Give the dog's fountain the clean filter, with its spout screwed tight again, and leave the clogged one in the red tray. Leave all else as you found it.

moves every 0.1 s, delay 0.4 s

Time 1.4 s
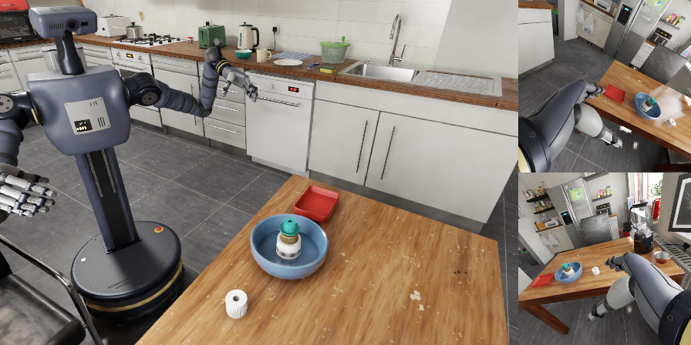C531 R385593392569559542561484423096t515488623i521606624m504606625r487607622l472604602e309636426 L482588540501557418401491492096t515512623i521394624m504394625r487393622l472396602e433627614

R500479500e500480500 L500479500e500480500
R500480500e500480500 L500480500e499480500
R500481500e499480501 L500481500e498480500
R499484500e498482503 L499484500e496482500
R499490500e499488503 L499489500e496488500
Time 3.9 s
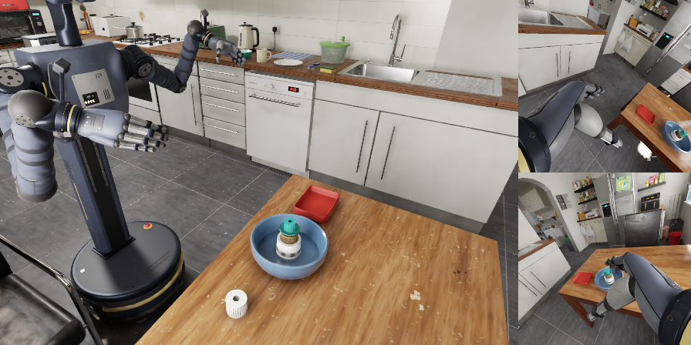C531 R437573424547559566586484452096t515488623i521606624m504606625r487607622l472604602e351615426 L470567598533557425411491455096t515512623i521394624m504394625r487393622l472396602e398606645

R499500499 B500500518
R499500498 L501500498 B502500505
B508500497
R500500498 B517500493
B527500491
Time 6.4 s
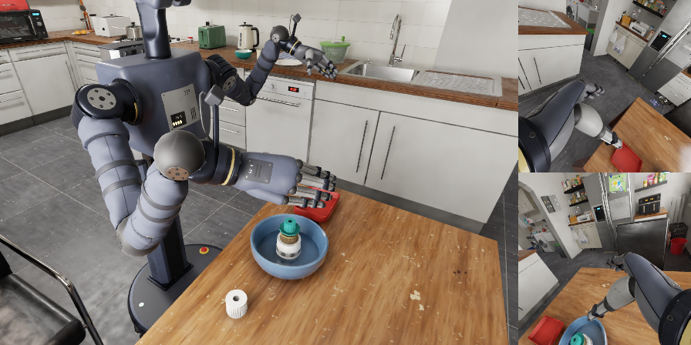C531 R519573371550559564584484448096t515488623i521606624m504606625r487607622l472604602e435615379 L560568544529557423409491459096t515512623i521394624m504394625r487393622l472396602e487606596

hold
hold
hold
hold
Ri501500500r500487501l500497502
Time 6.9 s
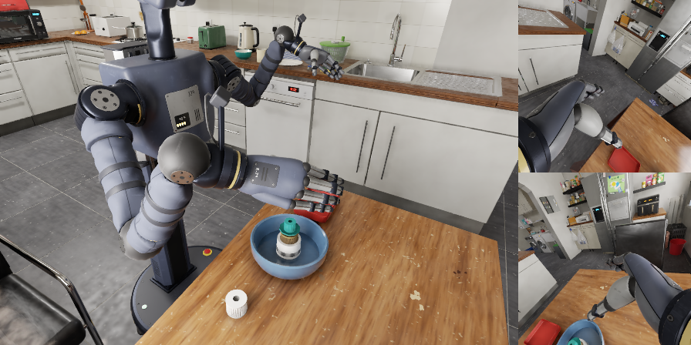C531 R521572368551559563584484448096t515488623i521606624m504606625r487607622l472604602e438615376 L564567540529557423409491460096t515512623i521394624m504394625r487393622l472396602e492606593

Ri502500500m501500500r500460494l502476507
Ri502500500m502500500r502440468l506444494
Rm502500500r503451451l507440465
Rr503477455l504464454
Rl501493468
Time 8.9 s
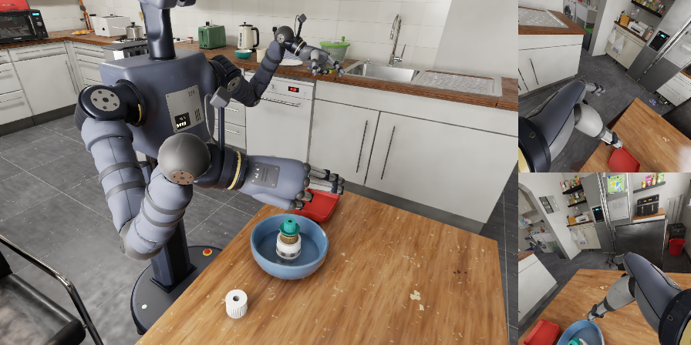C531 R521573368551559563584484448096t515488623i523605624m506606625r490540566l479539560e438615376 L564567540529557423409491460096t515512623i523395624m506394625r490461570l478461562e492606593

R524474472499523487500m500499500 L506532457503509499500t500487501i500504501m500506500r500500498l500500498
R525464469497526483500t500509500i500496500m500498500r500500498l500500498 L507533457503508499500t500497500i500503500r500500499l500500499
R522456473495525479500t500501500i501500500m500499500r499500500l500500499e517497510 L506533457503508499500t500491500i499505500r500500499l500500499
R519449479492522475500m500499500e512495505 L505533457503508499500t500505499i500497499m500501500
R514444492488517473500i500502500r500500501l500500501e508495502 L502533457503508499500t500500499i500499500m500502500r500500501l500500501
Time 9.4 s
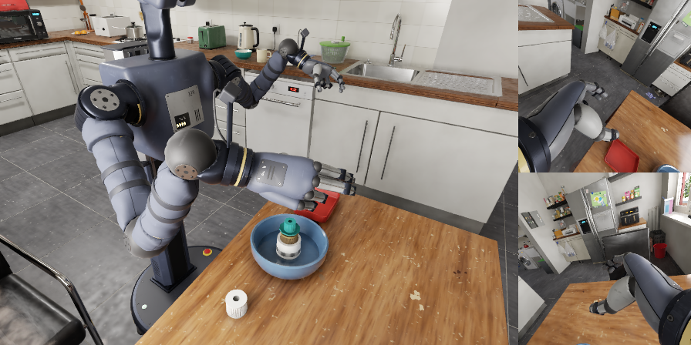C531 R529566359568552551569477431076t515501625i523591626m506592625r490540566l479539560e441614377 L565579524521560423405494469076t515498625i524408626m506406625r490460566l479461560e490608592

R510442505485512473500t500499500e507494501 L500532456503507499500t500504499m501500500r500500501
R508443521482506474500e508494501 L497531456503507499500
R507448534479500476500e506492498 L496532456503508499500m500499500
R507457544479496480500e504492496 L496531456503508499500
R506466550479493484500e502490495 L497530457503508499500e533493485
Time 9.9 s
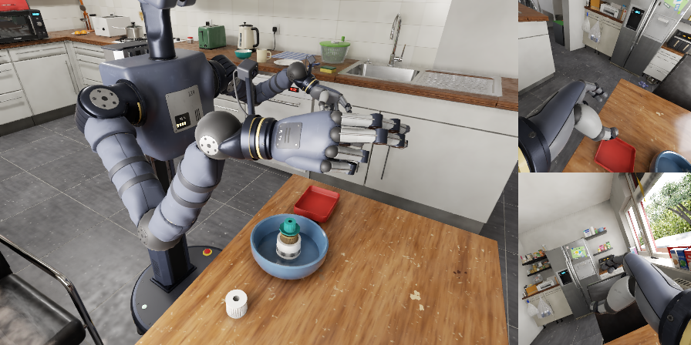C531 R540540348597521514523447419073t515503625i524591626m506591625r490540566l479539560e448611379 L567597501511564424401496483067t515493624i524411626m506412625r490460566l479461559e495605592

R506475554478490487500 L498530460503507499500e524518474
R506482558478487490500 L500530460502507498500e517533467
R506491561478486493500 L500526463502506499500
R505499562478485496500 L501521471502505499500
R505508562477484500500 L501513482502503499500
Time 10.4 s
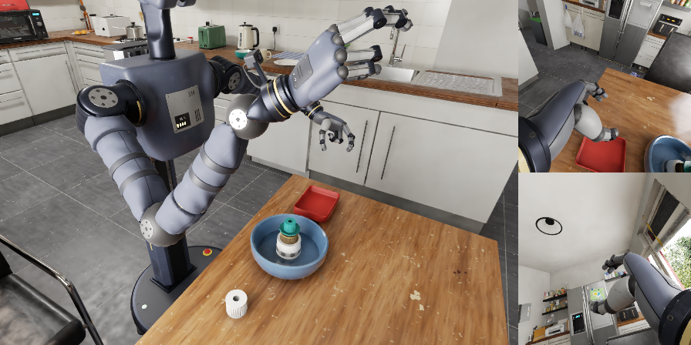C531 R544515369598490517501417445073t515503625i523591626m506591625r490540566l479539560e451607378 L565614478501568427400498498068t515495624i524411626m506412625r490460566l479461560e511598588

R505516560477484502500 L500505493
R504524556477485505500 L499500499500500500500
R503531553477485508500
R501538548477485510500
R500545542477486512500
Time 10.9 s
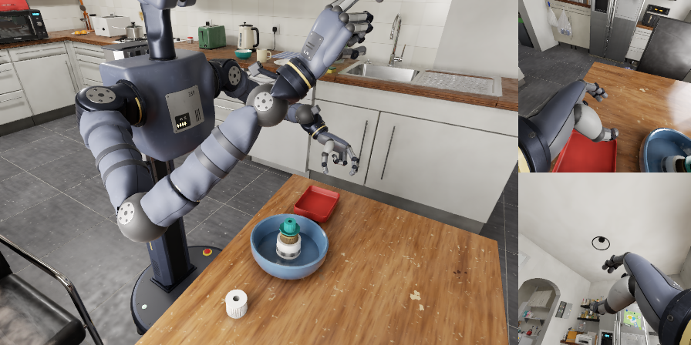C531 R547514403589495545503401483073t515503625i523591626m506591625r490540566l479539560e446593367 L565625463496571430400500506068t515495624i524411626m506412625r490460566l479461560e517612574

R498550535477487513500
R496554528478489515500
R494557521478490516500
R492559514478491516500
R491559507479493516500
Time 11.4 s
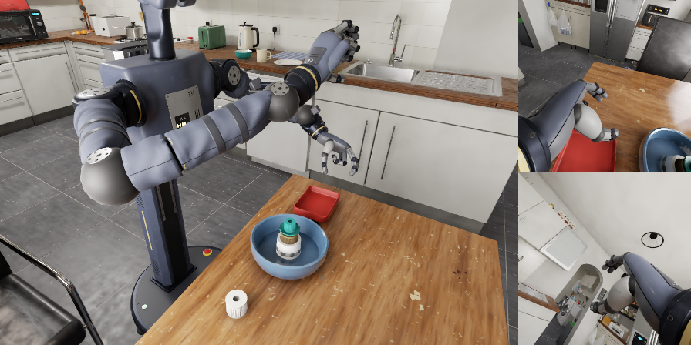C531 R548535429572531562517405527073t515503625i523591626m506591625r490540566l479539560e442565359 L565625463495571430400500506068t515495624i524411626m506412625r490460566l479461560e517612573

R489560502480495517500
R488560497481496516500
R486559492482496516500
R485558487482497515500
R485558484483498514500
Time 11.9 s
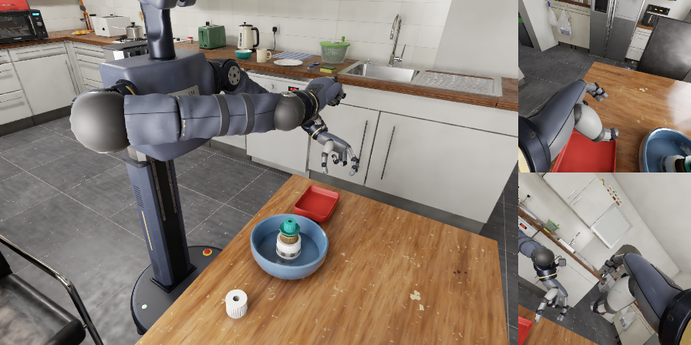C531 R543568437548571552534431564073t515503625i523591626m506591625r490540566l479539560e442543363 L565625463496571430400500506068t515495624i524411626m506412625r490460566l479461560e517612573

R484557482484499514500 L500500500
R484556480484500513500
R484552479486501512500
R485546480488501510500
R488537483490500508500e510505505
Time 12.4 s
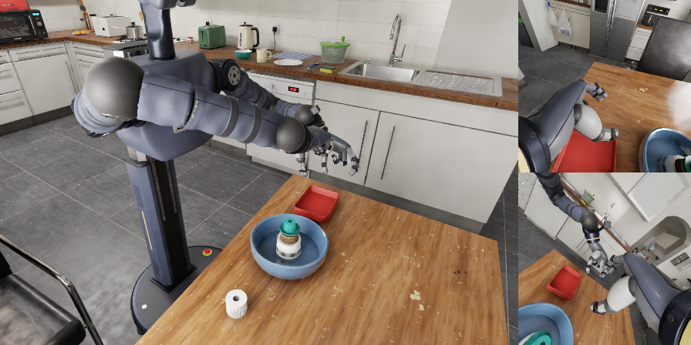C531 R534601430523594527544465583073t515503625i523591626m506591625r490540566l479539560e447533370 L565625463496571430400500506068t515495624i524411626m506412625r490460566l479461560e517612573

R490530487492500507500e507510500
R492522490494501505500e503510497
R495515493496501503500e502507498
R497508496498500502500
hold
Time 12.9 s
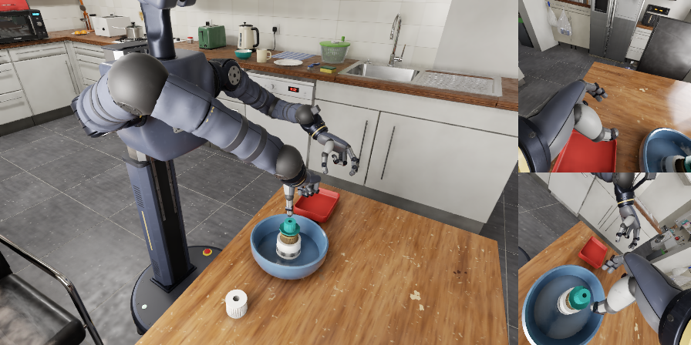C531 R526625419504600505549493587073t515503625i523591626m506591625r490540566l479539560e454532375 L565625463496571430400500506068t515495624i524411626m506412625r490460566l479461560e517612573

hold
R499500500500499500500
R499503501500494500500e500509496
R499507501500489499500
R499510501500485500500e504520495
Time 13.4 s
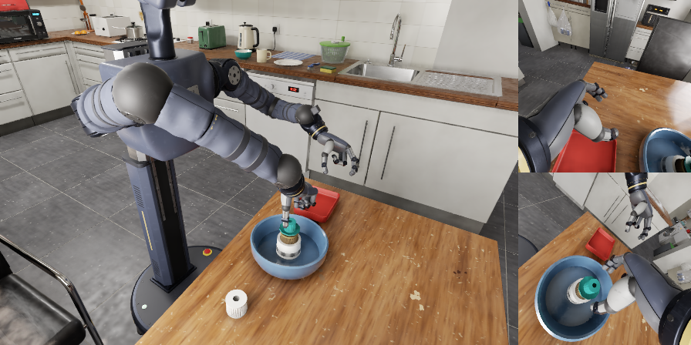C531 R524631417500600500550500587073t515503625i523591626m506591625r490540566l479539560e455536374 L565625463496571430400500506068t515495624i524411626m506412625r490460566l479461560e517612573

R499510502500483500500e508521498
R499511502500482500500e508522499
R499512502500481500500e508526499
R499513501500481500500
R499514500500482500500
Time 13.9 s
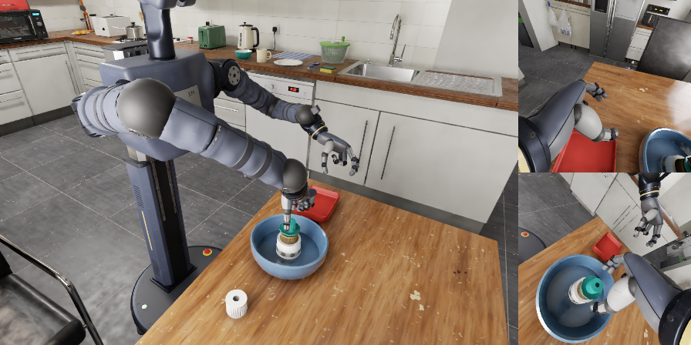C531 R523634417500600500534500594073t515503625i523591626m506591625r490540566l479539560e456541373 L565625463496571430400500506068t515495624i524411626m506412625r490460566l479461560e517612573

R500513500500483500500e511521506
R500512501500484500500e508521505
R500510500500487500500e506519504
R500507500500491500500e506514504
R500503500500495500500e503508502
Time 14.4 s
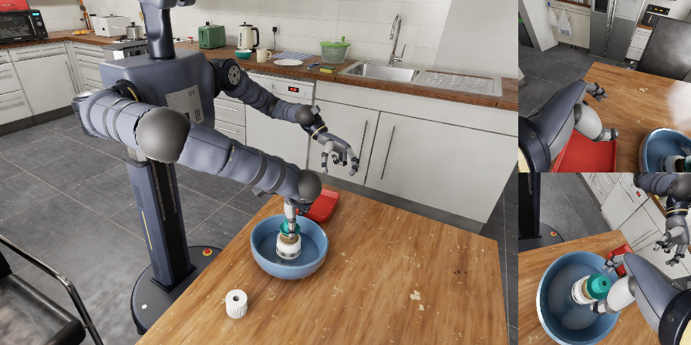C531 R523641417500600500500500600073t515503625i523591626m506591625r490540566l479539560e461553373 L565625463496571430400500506068t515495624i524411626m506412625r490460566l479461560e517612573

hold
hold
hold
R500500500500500500500t500508500i500492500m500492500
R500500500500499500500t500511500i500489500m500488500e499504499
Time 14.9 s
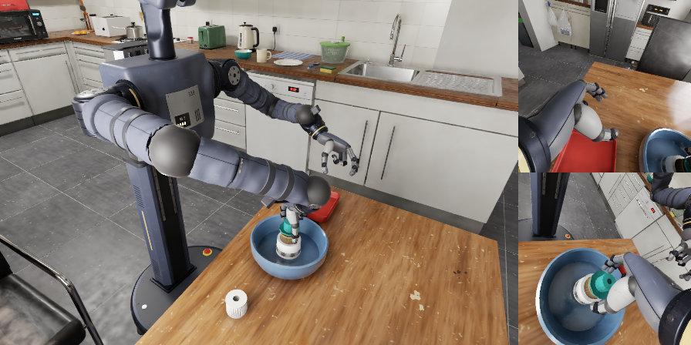C531 R523645418500600500482500598073t515503625i523591626m506591625r490540566l479539560e464562375 L565625463496571430400500506068t515495624i524411626m506412625r490460566l479461560e517612573

Rt500511500i500489500m500488500e498506498
R499500499500499500500t500510500i500489500m500488500
R500499500500498500500t499500500i500495500m500495500
R500500500t500499500i500499500m500499500
R500500499499498500500t501511498i500494499m500496498r500500499l500500499
R499499499500497500500t502525496i499489498m500490497r500500497l501500497
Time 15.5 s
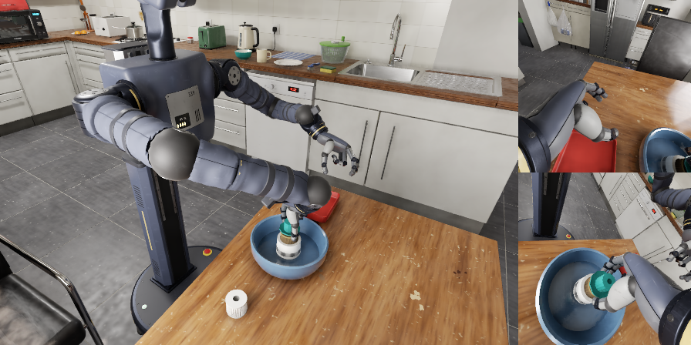C531 R523645418500600500481500598051t515513625i523579626m506579625r490540566l479539560e463563375 L565625463495571430400500506068t515495624i524411626m506412625r490460566l479461560e517612573

R499499499500496500500t502532493i499484497m500486496
R499499500500493500500r500500497l501500497
R499498501500488500500t501531492i499480496m500485496r500500497l501500497
R499498501500482500500r500500497
R498498500500472500500m500486496r500500497l500500498
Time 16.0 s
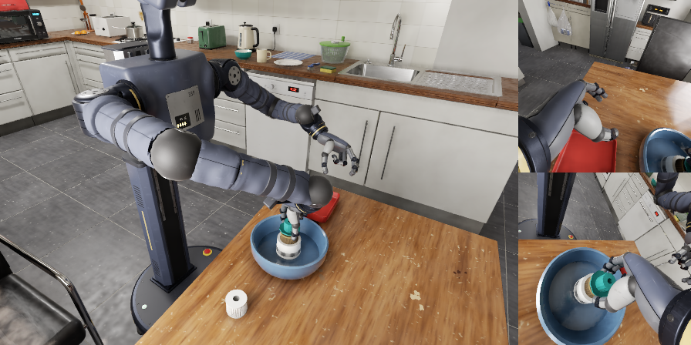C531 R523645417500600500477500597045t516516624i523577625m506574625r490540564l479539558e464564375 L565625463495571430400500506068t515495624i524411626m506412625r490460566l479461560e517612573

R498498500500462500500
R498498499499453500500t497531492r500501497l500500498
R498498499499448500500e522515533
R499498500499446500500t500529492i498481496m501487495l500501498e515522527
R499498499499446500500t502527494i498483497m501487496r499501499e509521520
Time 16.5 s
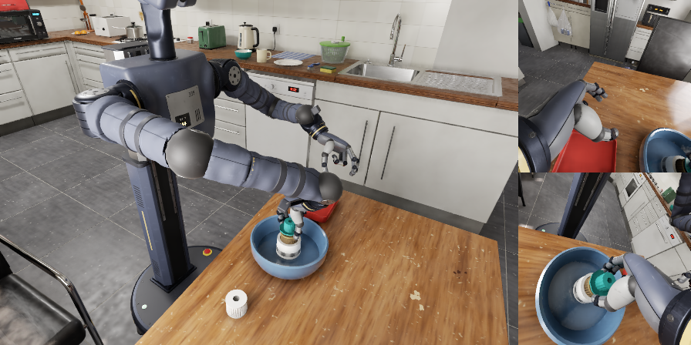C531 R523645418500600500446500584044t518517624i524577625m505573625r490540560l479539554e469566381 L565625463496571430400500506068t515495624i524411626m506412625r490460566l479461560e517612573

R499498499499447500500t503526494i498484497m500488496l500501499e506517514
R500498499499447500500t504525494m500488496r500501499l500501499e503511508
R500498499499447500500i498485497r500502499e501502502
R500498499499447500500t504524495l500501500e496499494
R501498499499447500500t504526494i498484497l500501500e494500489
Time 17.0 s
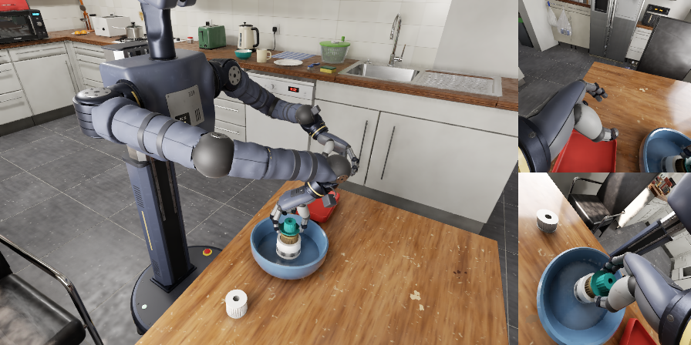C531 R523645418500600501400500505044t513516624i525576625m506574625r490541557l479540552e477575395 L565625463495571430400500506068t515495624i524411626m506412625r490460566l479461560e517612573

R501498499500447500500t504527494e492497484
R501498499500446499500
R501498499500446499500i498483497m500487496
R502498499500447499500t505528494
R502498499500447500500
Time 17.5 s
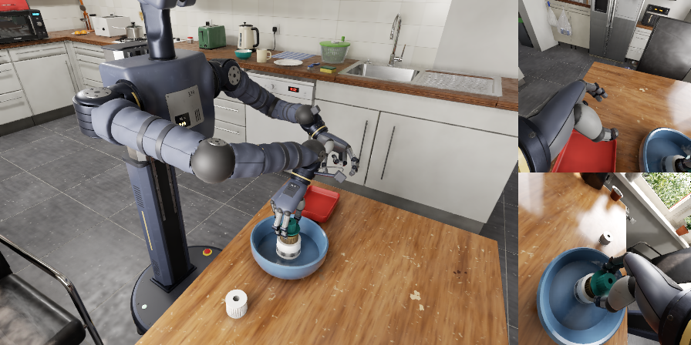C531 R522645418500600500440500420044t514516624i524576625m506574625r490543556l478542551e477578394 L565625463495571430400500506068t515495624i524411626m506412625r490460566l479461560e517612573

R501498500500447500500i498484497
R501498500500446499500
R501498501501446499500
R501498501501446500500
R501498501501447500500
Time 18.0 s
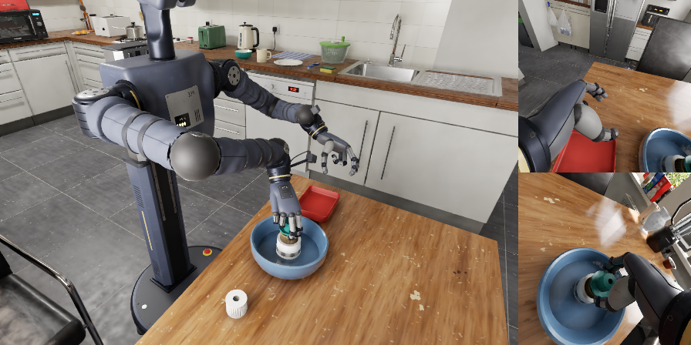C531 R522645417499600500534500406044t514516624i524576625m506573625r490543556l478542551e470569383 L565625463495571430400500506068t515495624i524411626m506412625r490460566l479461560e517612573

R500498502501448500500
R500498502501452499500
R500498502501459499500
R499497502500475499500
Re499495500
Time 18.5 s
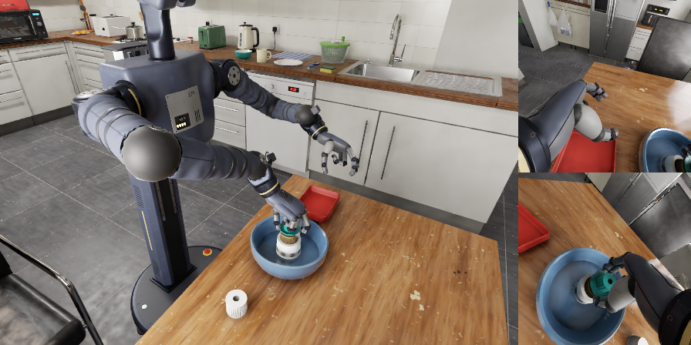C531 R523645417499600500597501476044t515516624i524576625m505573625r490543556l478542551e456559368 L565625463495571430400500506068t515495624i524411626m506412625r490460566l479461560e517612573

hold
R499498502501500500500t503527494m501489496
hold
hold
hold
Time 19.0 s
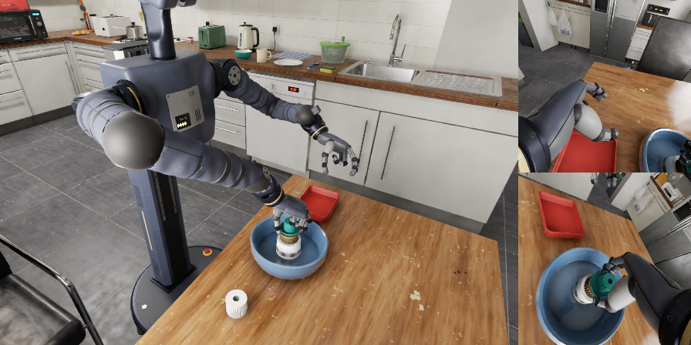C531 R523645417500600499597500524044t515516624i524576625m505573625r490543556l478542551e450552365 L565625463495571430400500506068t515495624i524411626m506412625r490460566l479461560e517612573

R499499501500500500500
hold
hold
hold
R500500500500500500500
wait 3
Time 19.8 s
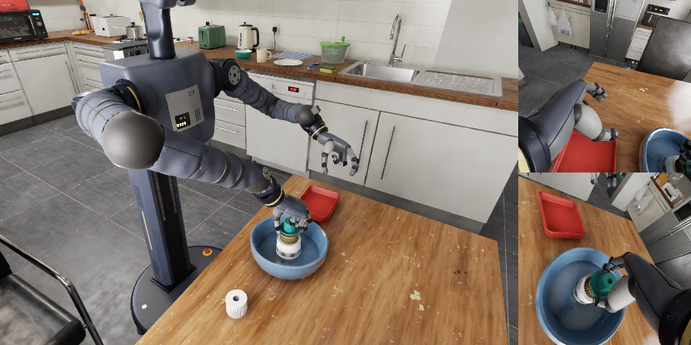C531 R523645417500600499597500525044t515516624i524576625m506573625r490543556l478542551e450552365 L565625463495571430400500506068t515495624i524411626m506412625r490460566l479461560e517612573

R499499501i498485497
R499498501500501500500t501513498i499493499m500495498
R499497502501503500500t500499500i500499500m500499500
R499497502501505500500t500498500i500501500m500501500
R499498502500507500500t501497500i500502500m500503500
R499498501500511499500t501497500i500503500m500504500
R500499501500518499500t501495500i499506500m500508499r500499502l500499502
